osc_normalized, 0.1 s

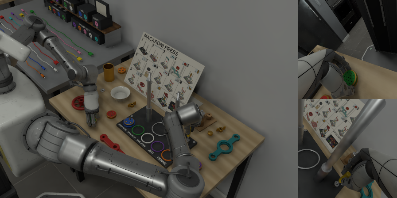R 637 -307 858, 0 0 -100, 92 39 0, 6, tips 17 38 134, 27 60 135, 6 60 135, -11 46 60. L 395 100 776, 0 -1 -100, 51 86 -1, 41, tips 14 -21 134, 26 -77 136, 7 -78 135, -11 -47 60. Base. Camera -134 -847 1869, 52 53 -67, 73 -68 2

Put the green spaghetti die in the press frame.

[-0.004, -0.004, 0.038, 0.000, 0.000, 0.000, 1.00, 0.000, 0.000, 0.000, 0.000, 0.000, 0.000, 0.000, 0.000, 0.000, 0.000, 0.000, 0.000, 0.000, 0.000, 0.000, 0.000, 0.000, 0.000, 0.50, 0.000, 0.000, 0.000, 0.000, 0.000, 0.000, 0.000, 0.000, 0.000, 0.000, 0.000, 0.000, 0.000, 0.000, 0.000]
